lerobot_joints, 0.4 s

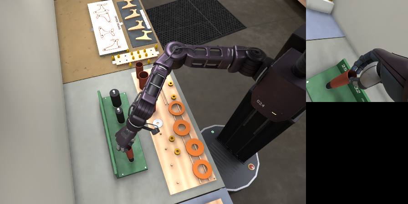R joints 96 49 -102 78 74 -51 37, 634 -274 192, 1 0 -100, 100 -1 1, 14, tips 12 26 104, 20 52 105, 5 53 105, -8 34 56, -18 33 50. Torso joints 695. Base. Camera 761 17 1028, -35 -39 -85, -75 66 1
{"j1.pos": 95.9, "j2.pos": 49.3, "j3.pos": -102.3, "j4.pos": 77.7, "j5.pos": 73.6, "j6.pos": -51.5, "j7.pos": 36.9, "grip.pos": 17, "thumb_x.pos": 12.2, "thumb_y.pos": 25.6, "thumb_z.pos": 104.5, "index_x.pos": 20.0, "index_y.pos": 51.7, "index_z.pos": 104.8, "middle_x.pos": 5.1, "middle_y.pos": 52.7, "middle_z.pos": 104.9, "ring_x.pos": -8.2, "ring_y.pos": 33.7, "ring_z.pos": 55.6, "little_x.pos": -17.9, "little_y.pos": 32.9, "little_z.pos": 50.1, "t1.pos": 695.3, "forward.pos": 0.0, "left.pos": 0.0, "turn_left.pos": 0.0}

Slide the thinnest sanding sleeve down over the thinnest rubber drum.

{"j1.pos": 90.2, "j2.pos": 48.3, "j3.pos": -104.2, "j4.pos": 75.8, "j5.pos": 70.0, "j6.pos": -45.3, "j7.pos": 39.6, "grip.pos": 19, "thumb_x.pos": 12.1, "thumb_y.pos": 25.3, "thumb_z.pos": 104.6, "index_x.pos": 20.4, "index_y.pos": 53.3, "index_z.pos": 105.6, "middle_x.pos": 5.2, "middle_y.pos": 53.1, "middle_z.pos": 105.3, "ring_x.pos": -8.3, "ring_y.pos": 34.2, "ring_z.pos": 56.0, "little_x.pos": -17.5, "little_y.pos": 32.2, "little_z.pos": 50.1, "t1.pos": 692.1, "forward.pos": -0.1, "left.pos": -0.1, "turn_left.pos": 0.0}
